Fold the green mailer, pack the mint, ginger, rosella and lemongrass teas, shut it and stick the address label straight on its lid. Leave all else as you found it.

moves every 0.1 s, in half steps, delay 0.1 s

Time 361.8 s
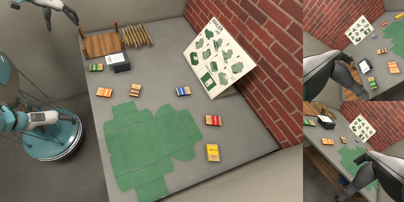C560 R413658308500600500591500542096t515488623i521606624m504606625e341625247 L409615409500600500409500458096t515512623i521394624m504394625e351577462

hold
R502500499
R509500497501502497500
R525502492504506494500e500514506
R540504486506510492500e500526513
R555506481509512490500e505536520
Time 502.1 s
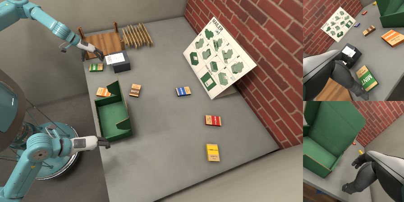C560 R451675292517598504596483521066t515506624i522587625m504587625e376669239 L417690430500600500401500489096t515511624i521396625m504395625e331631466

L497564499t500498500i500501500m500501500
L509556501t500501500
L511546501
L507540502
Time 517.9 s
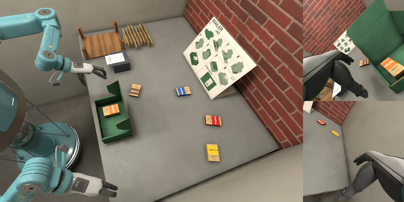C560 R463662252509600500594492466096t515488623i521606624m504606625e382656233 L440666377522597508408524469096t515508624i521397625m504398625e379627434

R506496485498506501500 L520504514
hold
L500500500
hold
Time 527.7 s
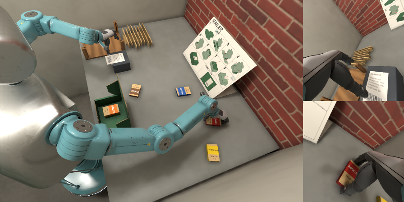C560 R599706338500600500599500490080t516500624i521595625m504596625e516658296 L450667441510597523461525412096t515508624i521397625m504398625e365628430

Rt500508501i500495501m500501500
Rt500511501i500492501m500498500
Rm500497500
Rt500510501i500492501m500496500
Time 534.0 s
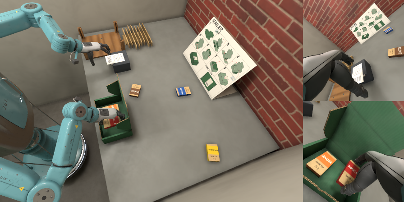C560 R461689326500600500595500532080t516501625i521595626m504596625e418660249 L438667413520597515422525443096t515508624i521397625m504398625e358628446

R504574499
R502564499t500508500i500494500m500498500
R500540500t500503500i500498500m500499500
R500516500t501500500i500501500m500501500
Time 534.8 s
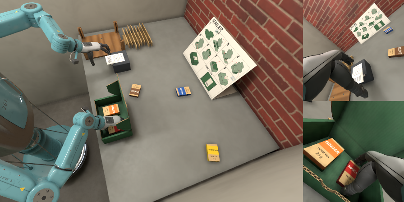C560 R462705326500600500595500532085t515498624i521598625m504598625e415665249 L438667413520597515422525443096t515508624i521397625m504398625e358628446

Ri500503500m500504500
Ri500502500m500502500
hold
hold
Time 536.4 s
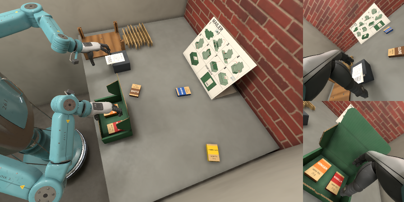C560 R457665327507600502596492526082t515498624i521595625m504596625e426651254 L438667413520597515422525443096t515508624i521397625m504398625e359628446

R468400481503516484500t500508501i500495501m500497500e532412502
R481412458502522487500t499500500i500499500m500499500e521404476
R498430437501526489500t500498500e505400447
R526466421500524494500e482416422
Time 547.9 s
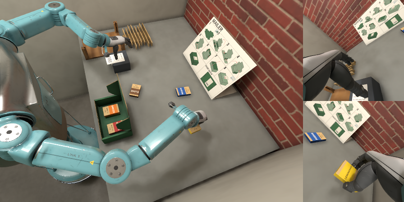C560 R552678314500600500593500537051t515511624i522577625m504578625e471635263 L464667422519597517427525437096t515508624i521397625m504398625e382628448

B440518460
B443517461
B448515465
B455513470
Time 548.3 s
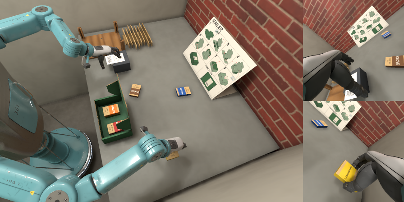C560 R524678285500600500597500526051t515511624i522577625m504578625e437635244 L449667403521597515420525446096t515508624i521397625m504398625e371628438

B465510477
B476507484
B488504492
hold
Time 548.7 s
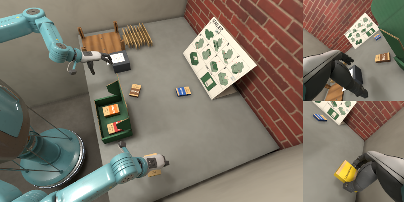C560 R510678274500600500598500520051t515511624i522577625m504578625e421635237 L441667396522597513417526450096t515508624i521397625m504398625e365628435

hold
hold
hold
hold
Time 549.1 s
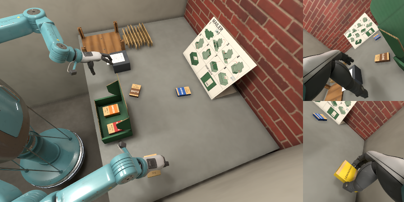C560 R511678274500600500598500521051t515511624i522577625m504578625e422635237 L442667396521597513417525450096t515508624i521397625m504398625e365628435

hold
R495496504
R472470522501500497500
R445444542502498493500
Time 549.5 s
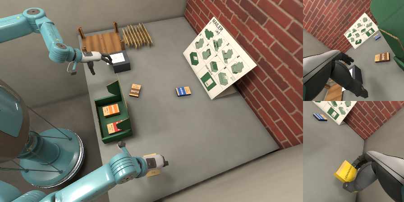C560 R508676276501600500598499521051t515511624i522577625m504578625e421634236 L442667396521597513417525450096t515508624i521397625m504398625e365628435

R429432552501498491500
R426434555501498491500
R425436558501498491500
R422438556504498492500
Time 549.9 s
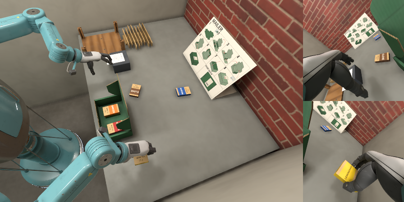C560 R493662287508600501597492522051t515511624i522577625m504578625e418632229 L442667396521597513417525450096t515508624i521397625m504398625e365628435

R420440557504498492500
R418442558502498493500e505480502
R417448560502498493500
R415454561502498493500
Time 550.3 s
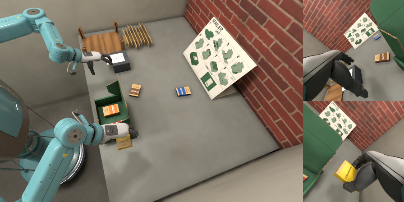C560 R477650299514599503596485523051t515511624i522577625m504578625e418629228 L442667396521597513417525450096t515508624i521397625m504398625e365629435

R413460561502498493500
R411466562502496493500
R409478563502496495500
R410492565501496497500
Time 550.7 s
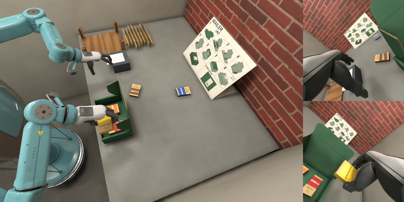C560 R458643313520598505595480525051t515511624i522577625m504578625e422628235 L442667396521597513417525450096t515508624i521397625m504398625e365629435

R418522564499496503500e523504560
R434548561498494507500
R470576548496494512500
R503596533495494516500
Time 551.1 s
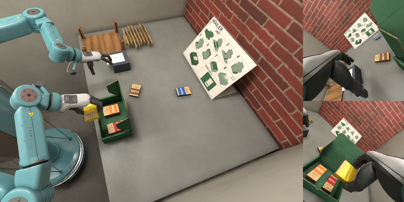C560 R445652325516599504594484528051t515511624i522577625m504578625e425631247 L442667396521597513417525450096t515508624i521397625m504398625e365629435

R533604516496496518500
R551600506496496518500
R563594499494496515500e490526491
R568592496496498512500
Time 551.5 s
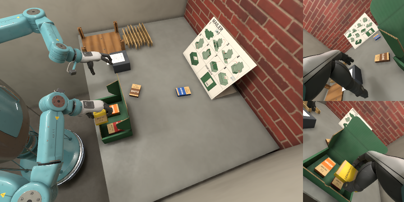C560 R454673327503600501595497531051t515511624i522577625m504578625e423640247 L442667396522597513417525450096t515508624i521397625m504398625e365628435

R555598494
R535604497
R518598498
R508584497t501508500i499494500m500497500
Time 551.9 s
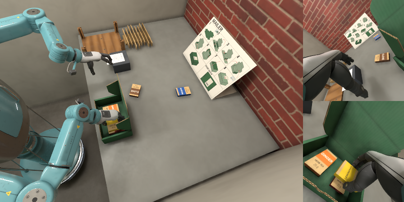C560 R462694326500600500595500532051t515511624i522577625m504578625e421648247 L442667396521597513417525450096t515508624i521397625m504398625e365628435

R504550499t500503500i500498500m500499500
R502518499t500499500i500501500m500501500
Rt500499500m500502500
Rt500498500i500502500m500502500
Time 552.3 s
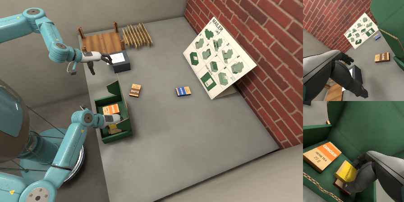C560 R462700326500600500595500532055t515509624i521579625m504579625e419651247 L442667396522597513417525450096t515508624i521397625m504398625e365628435

Rt500498500i500502500m500502500
Rt500495500i500508500m500507500
Ri500508500m500507500
Rt500498500m500506500
hold
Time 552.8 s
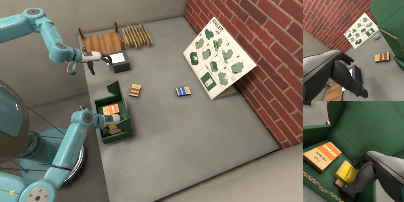C560 R462700326500600500595500532066t515505625i521586625m504586625e419651247 L442667396521597513417525450096t515508624i521397625m504398625e365628435

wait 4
R502500499
hold
hold
R501500502
hold
hold
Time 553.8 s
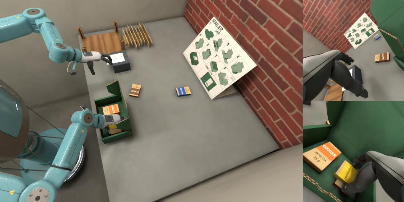C560 R463700326500600500595500532067t515505624i521587625m504588625e419651247 L442667396521597513417525450096t515508624i521397625m504398625e365628435

R500464500e509478497 L509490489501502496500t500497501i500502500m500501500
R500430500e513464495 L516478478504504492500t500492501i500504501m500502500
R499414498e514460497 L519472470505506490500t500495500i500505500m500505500
R497414497t500503500i500498500m500497500e512462498 L519472470506506492500t500498500i500501500m500501500
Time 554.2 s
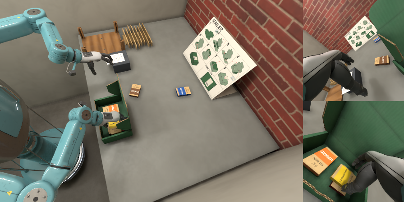C560 R463689326501600500595499532067t515505624i521587625m504588625e422645247 L445664392526595515417530452086t515502625i521401626m504400625e368627433

R483412489499500503500t500504500i500497500m500499500e511460490 L520474472504504492500t500495501i500504501m500503501
R470408481t500502500m500498500 L520474472503504490500t500497500i500502500m500505500
R464406481499500503500t500501500 L519474470503506490500m500505500
R466402488499500504500t500505500i500497500m500498500 L519472470505506490500t500499499i500503499m500504500
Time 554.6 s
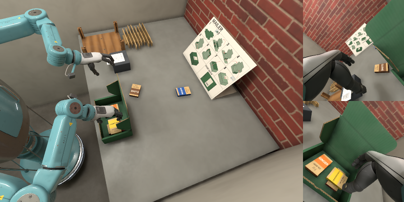C560 R457670323500600500595501532062t515508624i521585625m504586625e423637244 L449658386532593516418536456079t515499625i521405626m504405625e372626429

R470400500t500502500m500498500 L520474472505506490500t500498499m500505500
R474400509499500504500t500504500i500495500m500495500 L520474472505504490500t500496500i500505500
R479402520498500505500t500504500i500496500m500495500e517444538 L520474472503504490500t500495500i500504500m500505500
R487404530m500495500e516430547 L518474473503506490500t500495500i500504500m500505500
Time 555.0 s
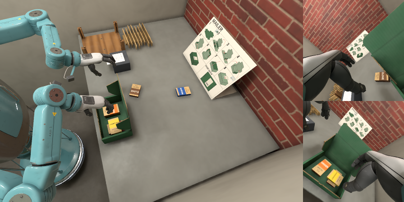C560 R452649324497600499595504532053t516512625i521580625m504581625e426627249 L453652380539590518419543460071t515496624i521410626m504410625e375624424

R502408544498500505500i500498500m500499500e512418553 L518474473503506490500t500496500i500504500m500505500
R519418555498500505500t500507500i500495500m500498500e507420563 L520474472505504490500t500496500i500504500m500505500
R544440559498500505500t499500500i500499500m500499500e503440569 L520474472505504490500t500495500i500504500m500505500
R568466555499500504500t499500500i500501500 L520474472504506492500i500504500m500505500
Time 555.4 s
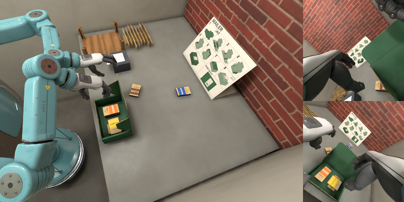C560 R455632335493600497595508531045t515517625i521576625m504579625e428611262 L458647374546586519421550465060t515490624i521414626m504416626e378622420

R585498538499500504500 L520474472504506492500t500496500i500504500m500505500
R589522518499500503500t500499500 L520474472505506490500t500496500i500504500m500505500
R561524505 L520474472505504490500t500496500i500505500m500505500
L520474472503504490500t500496500i500505500m500505500e512484479
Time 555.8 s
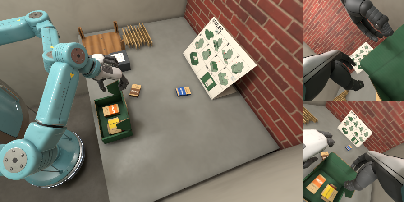C560 R471633340489599496594511531048t515515625i521578625m504578625e428610271 L462641369552583520423556469050t515486624i521419626m504422626e381620415

L518474473503506490500t500496500i500505500m500505500
L518474473505506490500t500496500i500505500m500505500
L520474472505506490500t500496500i500505500m500504500
L519476475503504490500t500496500i500506500m500503500
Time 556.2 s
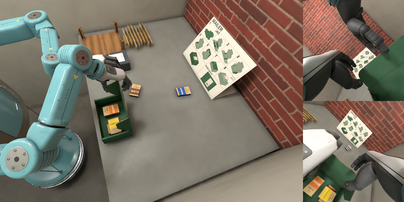C560 R471634340490599497594510531048t515515625i521578625m504578625e428611271 L467636363559578520426562474039t515481624i521426626m504428626e383617411

L511484483t500496500
L504494494501502497500t500499500i500502500
Lt500495499i500504499m500502499
L500500500500500500500t500499500i500501500m500501500
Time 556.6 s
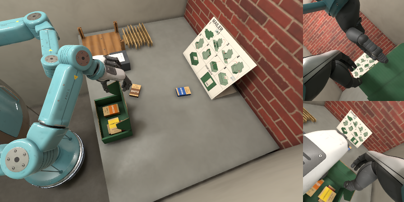C560 R471634340490599497594510531048t515515625i521578625m504578625e428611271 L468633361561577520427564476032t515478624i521430625m504430625e384617409

Lt500499500m500499500
Lm500499500
L500512500i500501500m500501500
L503530501t500495499i500504499m500502499
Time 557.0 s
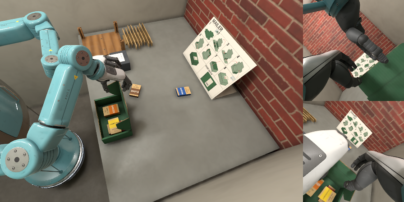C560 R471634340490599497594510531048t515515625i521578625m504578625e428611271 L468634361561577520427564475031t515477624i521431626m504430625e384617409

L505544502t500498500i500501500m500501500e500520500
L507550502t500497500i500502500e500520500
L505540502t500495499i500503499m500502500
Lt500501500i500499500m500501500
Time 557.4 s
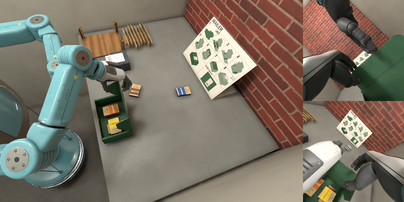C560 R471634340490599497594510531048t515515625i521578625m504578625e428611271 L469643361561577520427564476025t515473624i521434625m504432625e384621409

hold
L500500500t500503501
Lt500497500i500504500m500504500
Lt500496500
Lt500496500i500505500m500504500
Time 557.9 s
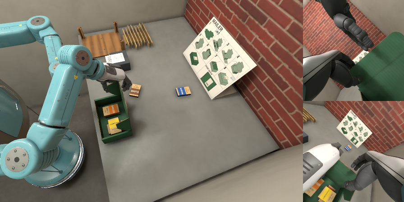C560 R471634340490599497594510531048t515515625i521578625m504578625e428611271 L469644361561577520427564476024t515473624i521434625m504434625e384622409

Lt500496500i500504500m500504500
Li500504500m500504500
Lt500497500i500505500m500504500
Lt500497500i500505500m500504500
